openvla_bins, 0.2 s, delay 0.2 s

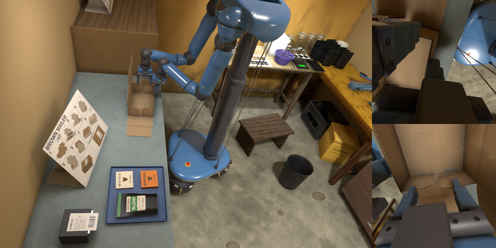R -289 -285 1814, -16 71 68, -98 -4 -19, 75. L -206 -228 1798, -29 70 66, 95 13 27, 0. Base. Camera 1983, 16 -71 -69

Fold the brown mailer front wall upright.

128 128 128 128 127 129 220 132 137 101 134 115 112 0 128 128 128
